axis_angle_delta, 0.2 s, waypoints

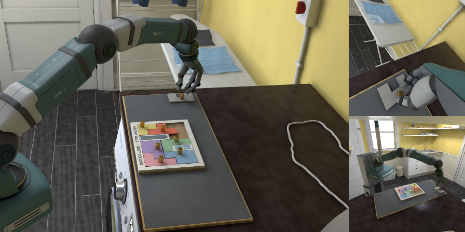R 766 35 1101, -30 19 -93, 91 -24 -34, 20, tips 15 30 124, 24 65 125, 6 64 125. Base. Camera -264 -775 1809, 65 54 -53, 66 -75 5

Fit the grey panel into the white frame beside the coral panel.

position: 0.0 0.0 -0.9; rotation: -0.79 0.61 -0.07 0.1; gripper: 2.0; thumb: 0.0 0.0 0.0; index: 0.0 0.0 0.0; middle: 0.0 -0.1 0.0
